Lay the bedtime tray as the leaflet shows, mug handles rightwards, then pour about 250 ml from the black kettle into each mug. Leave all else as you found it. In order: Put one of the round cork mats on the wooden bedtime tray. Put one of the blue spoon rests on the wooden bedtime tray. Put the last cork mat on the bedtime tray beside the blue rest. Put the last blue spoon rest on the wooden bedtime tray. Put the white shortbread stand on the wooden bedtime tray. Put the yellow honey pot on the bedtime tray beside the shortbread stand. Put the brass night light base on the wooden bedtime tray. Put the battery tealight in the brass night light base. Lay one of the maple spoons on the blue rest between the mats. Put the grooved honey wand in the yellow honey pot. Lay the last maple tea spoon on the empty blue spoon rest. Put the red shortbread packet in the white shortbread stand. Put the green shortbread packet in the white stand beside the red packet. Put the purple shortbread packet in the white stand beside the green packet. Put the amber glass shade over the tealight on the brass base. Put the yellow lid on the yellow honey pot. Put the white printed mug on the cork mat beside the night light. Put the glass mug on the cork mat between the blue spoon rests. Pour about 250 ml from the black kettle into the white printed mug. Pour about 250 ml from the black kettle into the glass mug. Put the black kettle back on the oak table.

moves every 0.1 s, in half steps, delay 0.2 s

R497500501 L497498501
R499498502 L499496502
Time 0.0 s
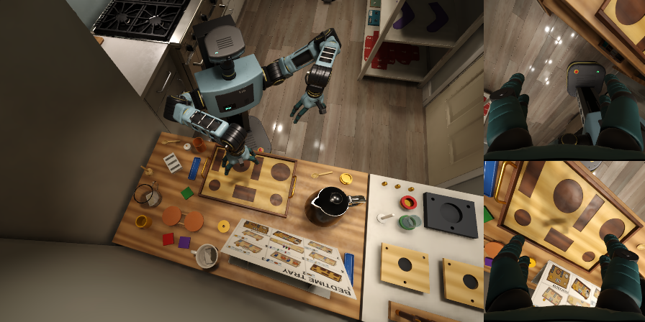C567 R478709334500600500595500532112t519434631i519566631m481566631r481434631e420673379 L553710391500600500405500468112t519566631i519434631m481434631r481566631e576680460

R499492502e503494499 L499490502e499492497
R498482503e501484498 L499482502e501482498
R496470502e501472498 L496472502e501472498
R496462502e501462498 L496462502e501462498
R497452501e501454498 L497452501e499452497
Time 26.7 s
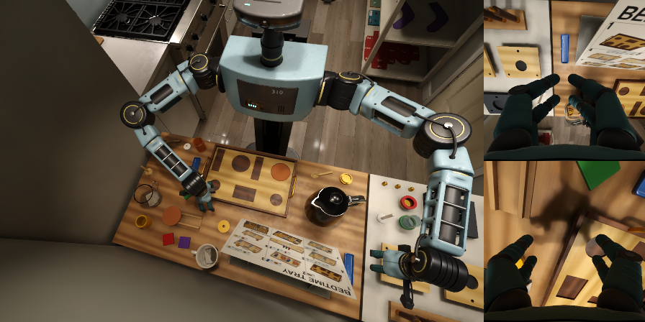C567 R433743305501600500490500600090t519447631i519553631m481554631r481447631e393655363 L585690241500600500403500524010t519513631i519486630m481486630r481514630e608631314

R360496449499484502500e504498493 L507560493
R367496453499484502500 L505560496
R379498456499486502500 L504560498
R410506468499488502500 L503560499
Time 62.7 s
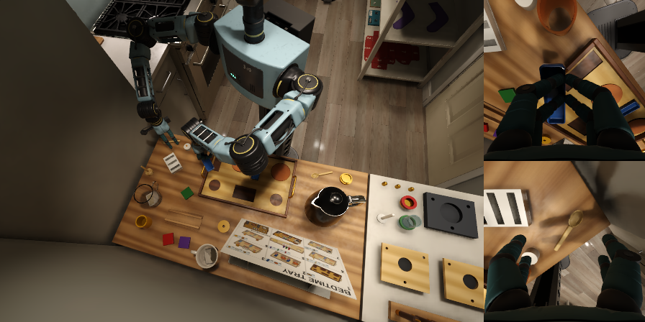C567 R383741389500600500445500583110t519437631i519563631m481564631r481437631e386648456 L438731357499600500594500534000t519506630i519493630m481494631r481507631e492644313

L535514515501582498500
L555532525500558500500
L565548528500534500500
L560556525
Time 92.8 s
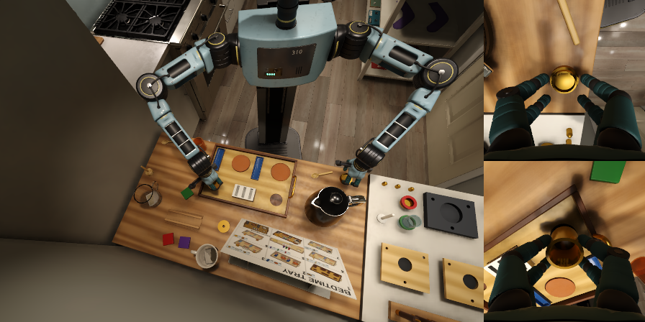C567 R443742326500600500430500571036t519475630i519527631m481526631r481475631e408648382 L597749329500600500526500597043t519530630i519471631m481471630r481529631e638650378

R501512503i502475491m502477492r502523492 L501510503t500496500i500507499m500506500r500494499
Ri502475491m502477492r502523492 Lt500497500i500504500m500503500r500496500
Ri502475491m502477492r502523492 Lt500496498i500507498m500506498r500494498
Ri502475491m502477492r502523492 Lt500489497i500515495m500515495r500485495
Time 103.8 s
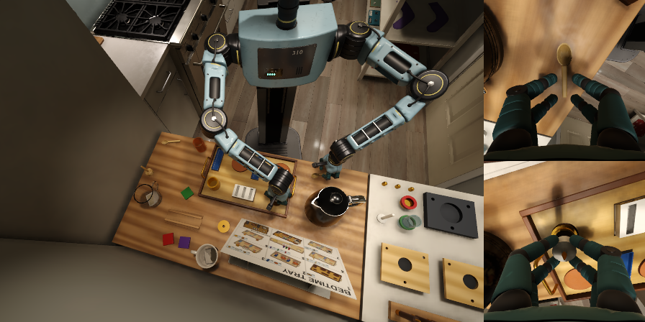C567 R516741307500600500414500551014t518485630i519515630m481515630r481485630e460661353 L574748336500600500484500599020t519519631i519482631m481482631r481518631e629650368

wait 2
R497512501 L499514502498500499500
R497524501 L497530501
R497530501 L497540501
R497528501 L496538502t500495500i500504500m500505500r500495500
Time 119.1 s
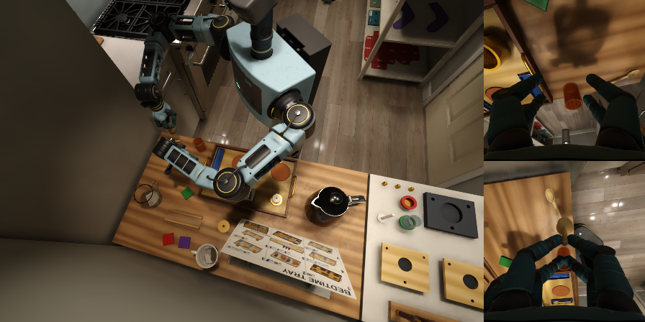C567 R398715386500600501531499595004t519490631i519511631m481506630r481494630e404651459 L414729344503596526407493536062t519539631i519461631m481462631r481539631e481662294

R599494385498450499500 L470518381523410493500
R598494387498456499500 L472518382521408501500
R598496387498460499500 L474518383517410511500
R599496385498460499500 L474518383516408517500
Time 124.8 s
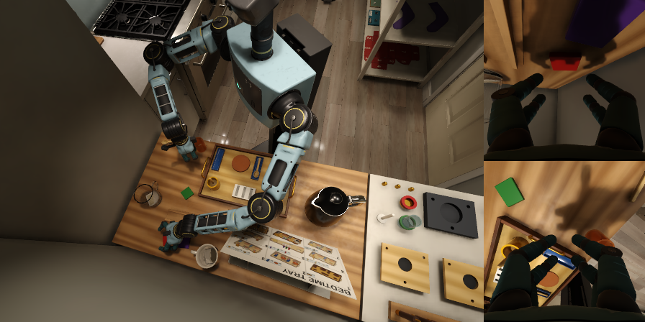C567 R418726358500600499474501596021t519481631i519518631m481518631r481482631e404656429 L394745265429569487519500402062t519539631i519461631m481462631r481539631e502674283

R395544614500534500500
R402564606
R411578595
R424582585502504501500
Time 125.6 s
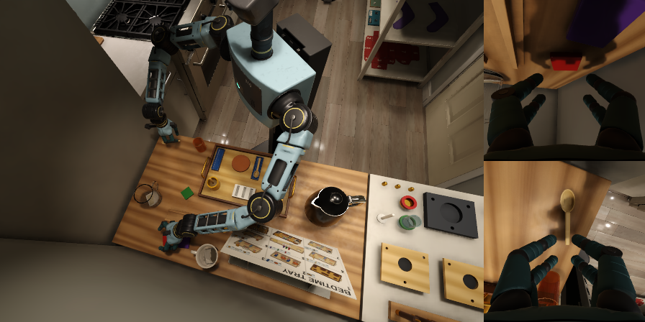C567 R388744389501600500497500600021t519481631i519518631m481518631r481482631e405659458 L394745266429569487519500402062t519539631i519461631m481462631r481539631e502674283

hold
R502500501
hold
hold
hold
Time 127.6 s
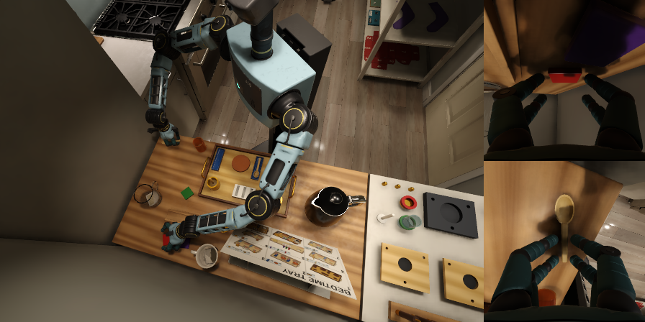C567 R386755390500600501496499600013t519485631i519515631m481515631r481485631e406664454 L394752266430570487519500402056t519536631i519464631m481464631r481536631e500677286

Rt500505500i500495500m500495500r500505500 Lt500495500i500505500m500505500r500495500
Rt500501499i500497499m500498499r500502499 Lt500495500i500505500m500504500r500495500
Rt500504498i500492497m500493497r500507497 Lt500498500m500504500
Lt500497500i500507499m500505499r500495499
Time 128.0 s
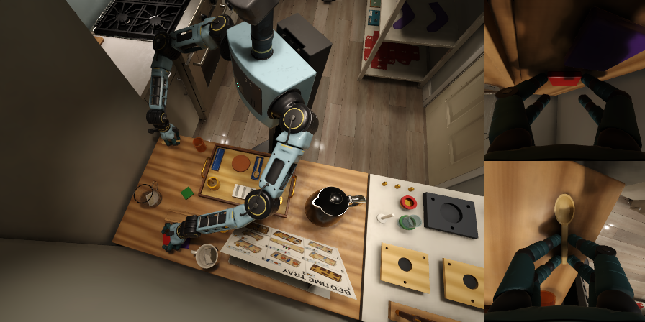C567 R386755390500600500496500600007t519489632i519512632m481512632r481488632e406664454 L394752265430570486519500402046t519531631i519469631m481470631r481530631e500677286

Ri500493497
Lt500495499i500509498m500505499r500495499
Lt500494499m500504499
hold
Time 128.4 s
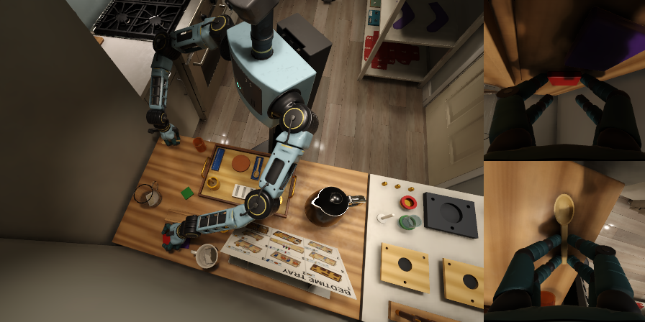C567 R386755390500600501496499600006t519489631i519511631m481511631r481489631e406664454 L394752266430570486519500402045t519530631i519470631m481475630r481525630e500677286

R502488501t500507497i500489495m500490495r500510495
R502464501t500510496i500485493m500485493r500515493
R503432499i500484493m500485493
R506400499t500510496r500515493
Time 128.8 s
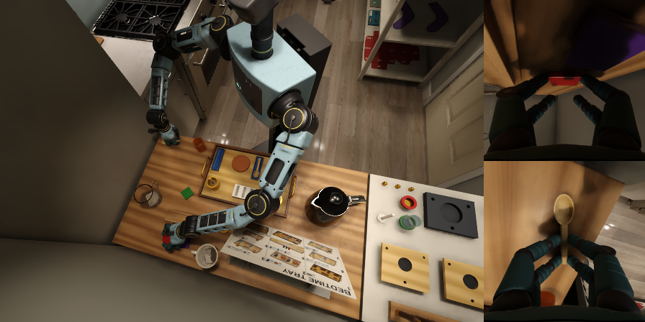C567 R386755390500600501496499600006t519489631i519511631m481511631r481489631e406664454 L394752265430570486519500402044t519530631i519470631m481478630r481523630e500677286

R524392491500490500500
R554402482500472500500m500485493
R588430468501450498500
R616458457501432498500
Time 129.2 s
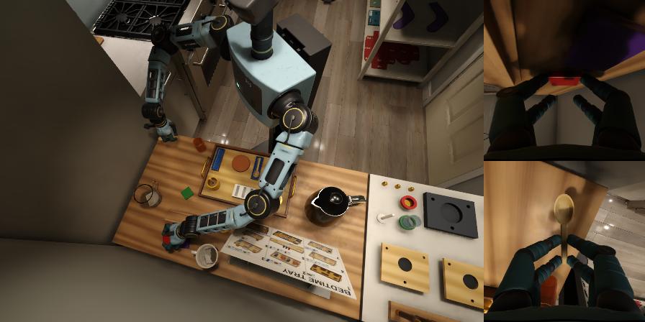C567 R388739389499600500493500600005t519490631i519511631m481510631r481489631e405657459 L394752265430570486519500402044t519530631i519470631m481478630r481522630e500677286

R633478448501420498500
R642492445501414498500e487502440
R647496445501412498500e488502424
R650498444501412498500
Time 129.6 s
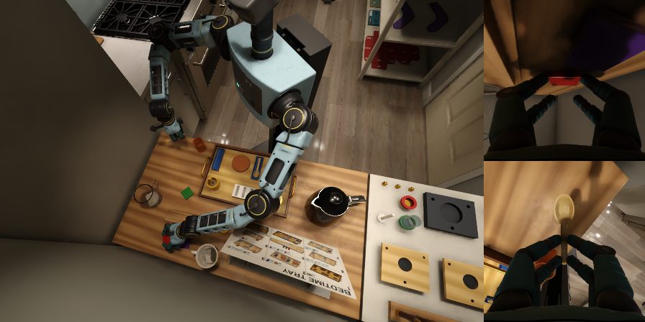C567 R406732382499600500457500590005t519490631i519511631m481510631r481489631e404656454 L394752265430570486519500402044t519530631i519470631m481478630r481522630e500677286

R647500445499412497500
R641502446499410497500
R625514453498420499500
R606532462498438499500
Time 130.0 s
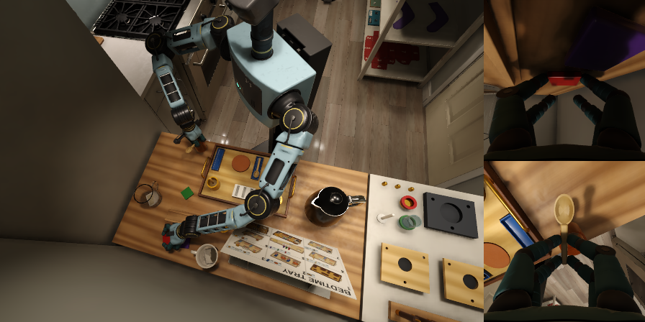C567 R430732372500600501419499558005t519490631i519511631m481510631r481489631e403657438 L394752265430570486519500402044t519530631i519470631m481478630r481522630e500677286

R578546473498462499500
R546556486
R519556495
R506552501
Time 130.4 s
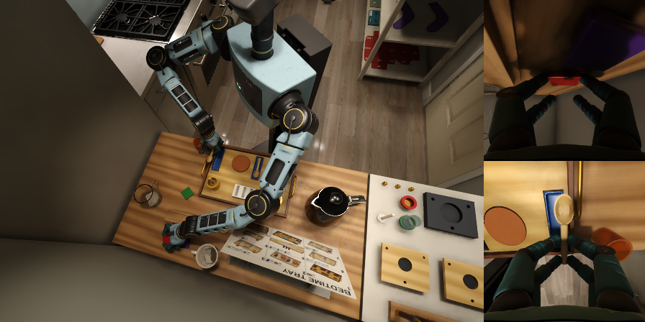C567 R447737366500600500404499528005t519490631i519511631m481510631r481489631e406662426 L394752265430570486519500402044t519530631i519470631m481478630r481522630e500677286

R501538503
hold
hold
R502502501
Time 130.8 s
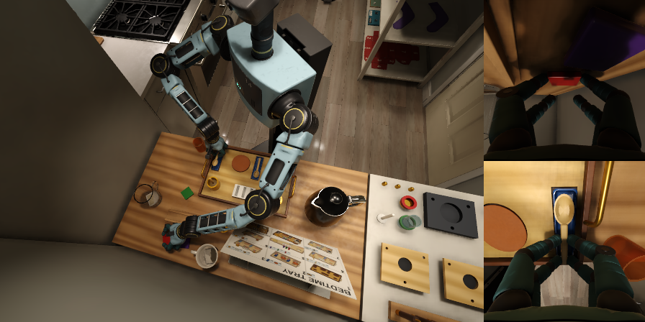C567 R448745366500600500404500527005t519490631i519511631m481510631r481489631e407666425 L394752265430570486519500402044t519530631i519470631m481478630r481522630e500677286

hold
hold
R501508503
R501516503500502500500
R501522503
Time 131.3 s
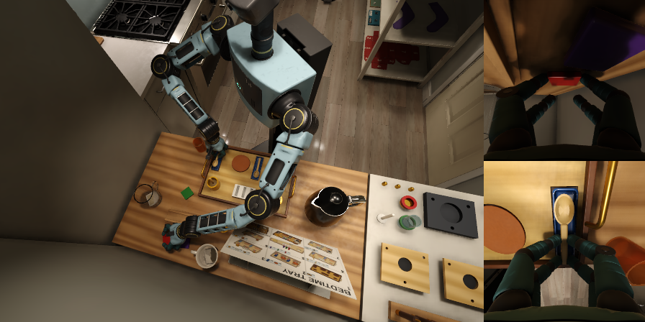C567 R448746365500600500404500527005t519490631i519511631m481510631r481489631e407666425 L394752265430570486519500402044t519530631i519470631m481478630r481522630e500677286

R500520500
R500514500
hold
hold
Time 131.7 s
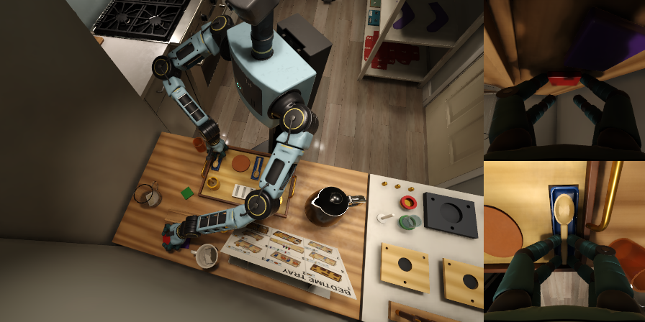C567 R448749365500600500404500528005t519490631i519511631m481510631r481489631e408668425 L394752265430570486519500402044t519530631i519470631m481478630r481522630e500677286

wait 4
R501500503
hold
hold
Rt500505498i500492497m500492497r500507497
R501498503t501500500i500500499m500501500r500501500
R501496503t500498500i500502500m500502500r500498500
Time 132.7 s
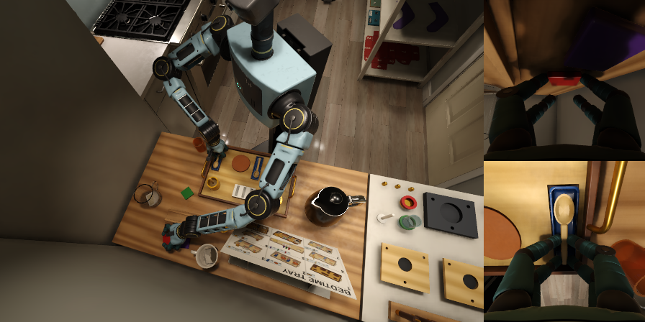C567 R448750366500600500404500528005t519490631i519511631m481510631r481489631e408668425 L394752265430570486519500402044t519530631i519470631m481478630r481522630e500677286

R501492503t500496500i500504500m500504500r500496500 L502496504
R501476503t500496500m500503500r500496500 L504478505
R502456501t500497500i500503500 L512456507
R498426496t500498500m500502500r500498500 L538444521500502496500
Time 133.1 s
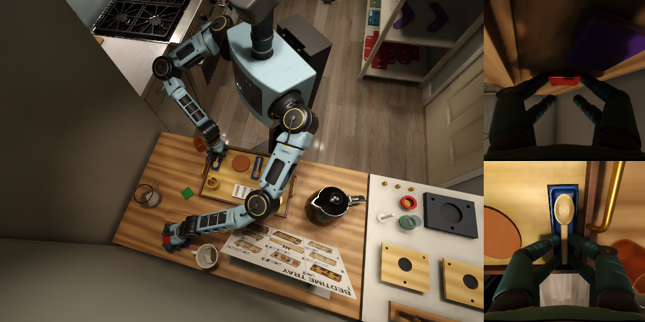C567 R448749366500600500404500528012t519486631i519514631m481514631r481486631e408667425 L395752266430570486519500402044t519530631i519470631m481478630r481522630e500677286

R490406489500504500500t500494500i500506500m500506500r500494500 L569444540500504488500
R479416477506522494500t500483500i500517500m500517500r500483500 L597454555502510471500e572456453
R468442464513544487500t500478500i500522500m500523500r500478500 L615466564503518453500
R459468456519566481500r500482500 L626476571505522442500
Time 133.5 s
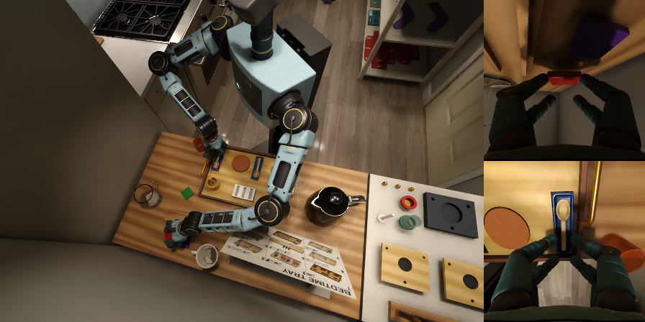C567 R447738365500600500404500529020t519481631i519518631m481518631r481482631e406663426 L401744269432572487518499402044t519530631i519470631m481478630r481522630e507675281

R455484451521578478500 L628482574506524438500
R452492449522584476500r500495500 L630484575506522438500
R449496445520584475500 L631484577505522439500
R446498443519584477500 L631484577504522441500e514470490
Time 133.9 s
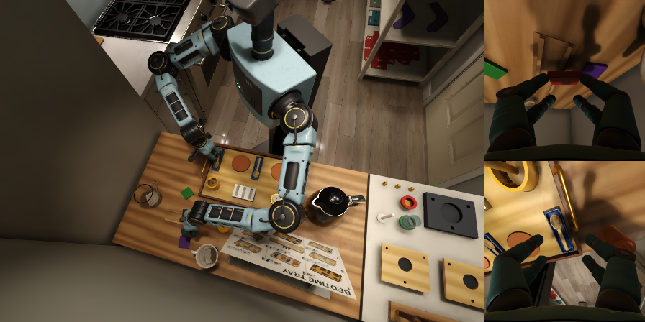C567 R440732356515599509425505566060t519462631i519538631m481538631r481462631e407662422 L424740282459591496505497400044t519530631i519470631m481478630r481522630e518665274

R444500442519584477500i500501500 L630484575501522442500
R442500441517584476500 L630486575496522441500
R442500441513586475500 L630486575494520442500
R444500442503586472500 L630486575493520444500
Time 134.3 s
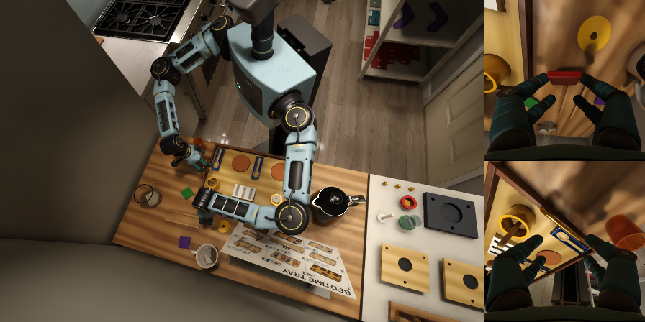C567 R432732347531595510459504591061t519461631i519538631m481539631r481461631e409664418 L443738292486599499494498400044t519530631i519470631m481478630r481522630e521662273

R445502445495586471500 L631488577493520444500
R444502446490586470500 L626488573493520446500
R444502446487586471500 L618490568494518449500
R445502447487586471500 L596500557494514456500
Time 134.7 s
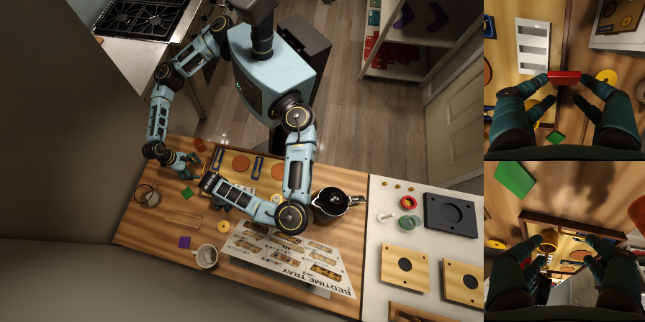C567 R422732336549587490513504599061t519461631i519539631m481539631r481461631e412669415 L467736306519598494481498402044t519530631i519470631m481478630r481522630e521661273

R451504451487586471500 L573510542495512466500
R456508457487586471500 L546522528497508479500
R462514462486582473500 L527528517
R466536467489562479500 L513524510
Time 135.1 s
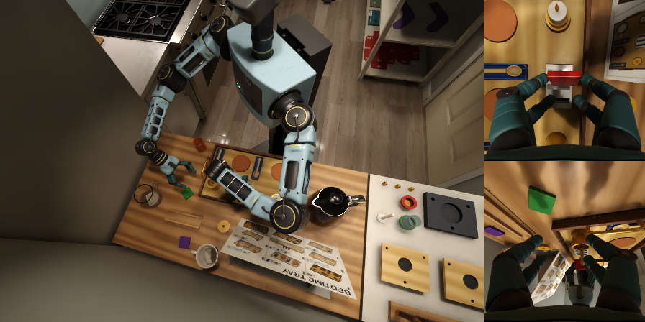C567 R414732326551576460559503581061t519461631i519539631m481539631r481461631e412673418 L480737313537592489474499404044t519530631i519470631m481478630r481522630e518664274

R471558468493538489500
R479568477 L503504502501500498500
R490562486
R499542497 L502500501
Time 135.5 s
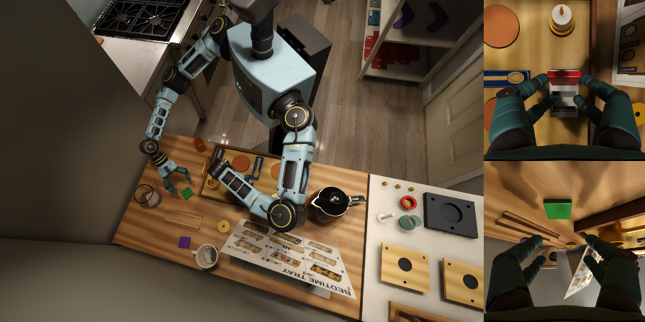C567 R408739320545569444579499562061t519461631i519539631m481539631r481461631e416679417 L482740314539591489473500404044t519530631i519470631m481478630r481522630e517666275

hold
hold
hold
hold
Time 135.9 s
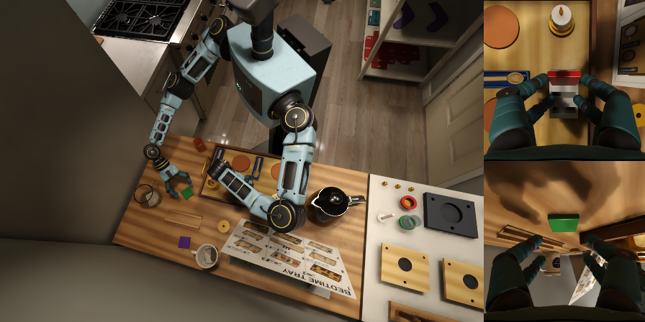C567 R408745319544569443579500561061t519461631i519539631m481539631r481461631e418680414 L482740314539591489473500404044t519530631i519470631m481478630r481522630e517666275

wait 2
R502514501 L506502501499498502500
R500528500497498501500 L509506501
R500536500 L512510500e504496498
R503534499t500506500i500494500m500494500r500506500 L513510498
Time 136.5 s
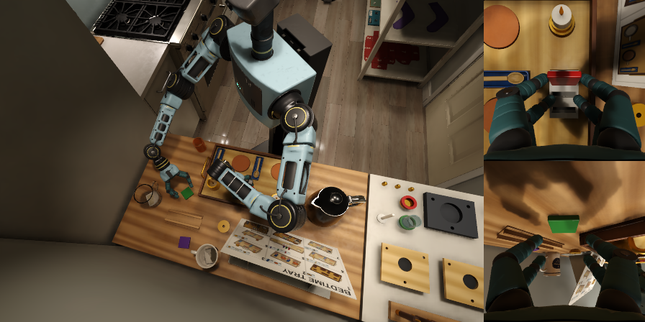C567 R408745319544570443579500561061t519461631i519539631m481539631r481461631e418680414 L482740314539591489473500404044t519530631i519470631m481478630r481522630e517666275

R502524501t500502500i500498500m500498500r500502500 L511510497
R503514502500500500500t500505499i500493499m500492499r500507499 L510510499
Rt500505500i500495500m500495500r500505500 L506508501
Ri500495500m500495500r500505500 L498506503
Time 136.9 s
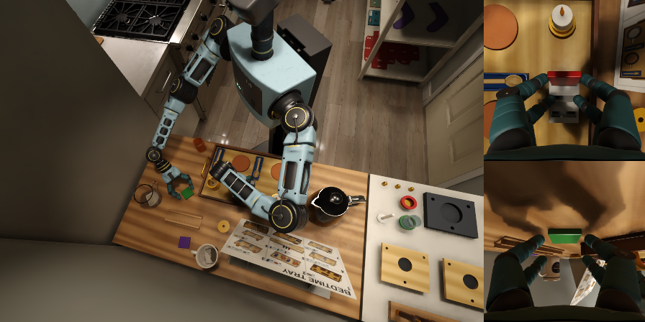C567 R408752319545569443579500562055t519465631i519536631m481536631r481464631e423682408 L484742313539591489474500403044t519530631i519470631m481478630r481522630e519665274

Rt500504500i500495500m500495500r500505500 L492504505
Rt500504500i500495500m500495500r500505500 L487504506
Rt500503500 L484504507
Rt500504500i500493499m500495499r500505499 L483506508
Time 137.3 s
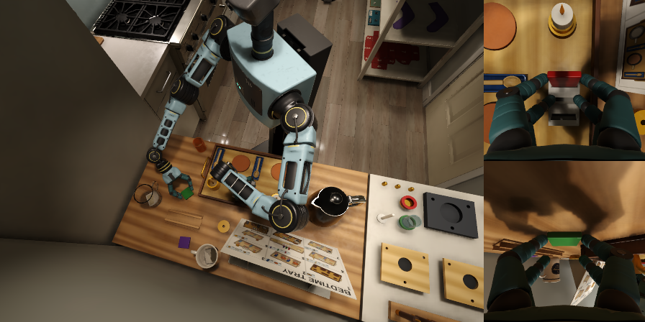C567 R408752319545569443579500562046t519469631i519531631m481530631r481470631e423682408 L484743314539591489474500403044t519530631i519470631m481478630r481522630e517666275

L484506507
Rt500506499i500491498m500495499r500505499 L490506505
L492504505
hold
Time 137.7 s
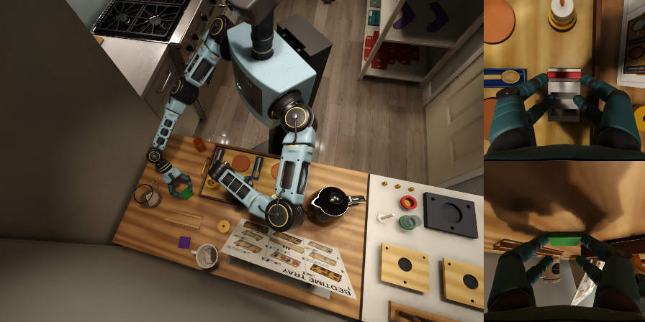C567 R408752319545569443579500562044t519470631i519531631m481525630r481475630e423682408 L481744314539591489474500403044t519530631i519470631m481478630r481522630e515667276

hold
hold
hold
hold
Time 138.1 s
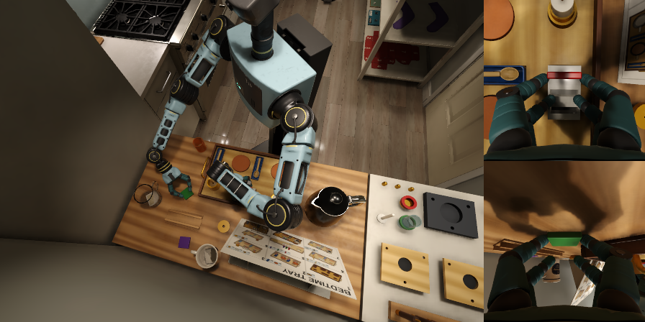C567 R408752319545569443579500562044t519470631i519530631m481523630r481478630e423682408 L480745315539591489474500403044t519530631i519470631m481478630r481522630e514667276

hold
R504498505 L499500502
hold
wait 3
Lt500497500i500504500
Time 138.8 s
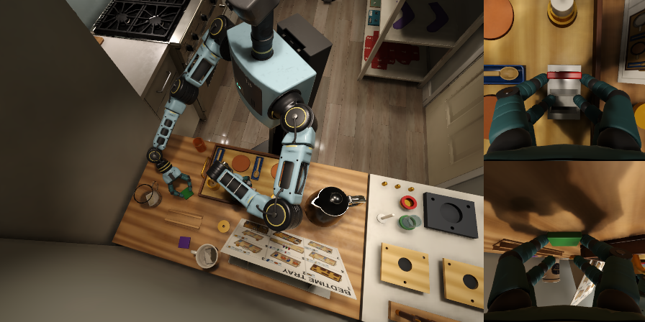C567 R408752319545569443579500562044t519470631i519530631m481523630r481478630e423682408 L480745315539591489474500403044t519530631i519470631m481478630r481522630e514667276

L501496503t500501500i500501500
Lt500502500i500498500m500498500r500502500
R502494504 L502492501t500504500i500496500m500495500r500505500
R505472503 L502476501t500508500i500492500m500487501r500512501
R512446503 L501454498t500504500i500496500m500491501r500509501
R531416503 L498430487t500505500i500495500m500488501r500511501
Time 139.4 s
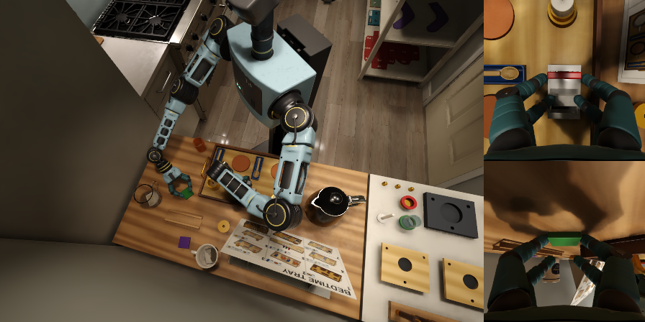C567 R408752319545569443579500562044t519470631i519530631m481523630r481478630e423682409 L480745315539591489474500403048t519532631i519468631m481477630r481524630e514667276

R557394502 L495412474r500508501
R579378502 L492396453500500500500t500502500r500506500
R591374502500496500500 L488386432m500497500
R586392501500480504500 L485380418
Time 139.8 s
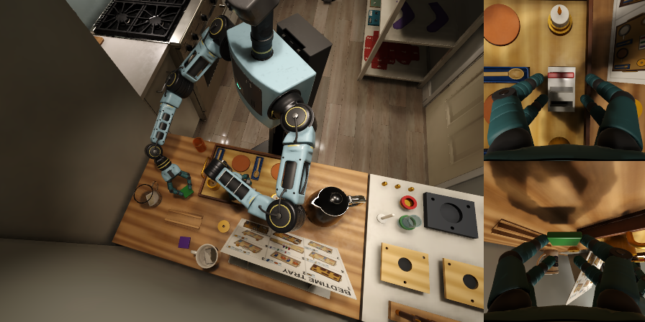C567 R413739319544569443579501562044t519470631i519530631m481523630r481478630e414678421 L479733312538592489474500403061t519539631i519462631m481464631r481537631e518661273

R575416500499460513500 L485376411r500501500
R556444497500438523500 L484374408
R541462495498422529500 L483376410e520444494
R531476496499414532500 L484382412
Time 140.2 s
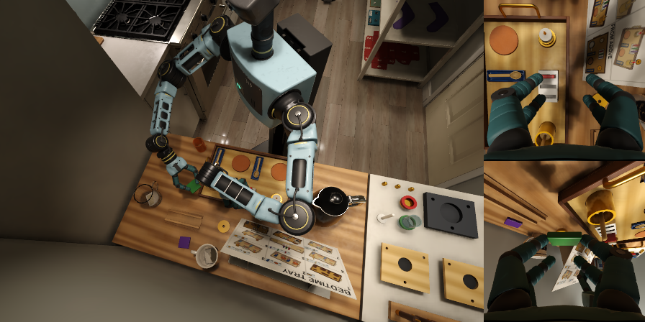C567 R425723319546571447573503568044t519470631i519530631m481523630r481478630e410673424 L477716300538592490474500403062t519539631i519461631m481462631r481539631e524654271

R530482497498410534500 L486390421
R527488498500410535500 L490412437
R526490500498408537500 L492434455e501438503
R526492500498410537500 L496460476
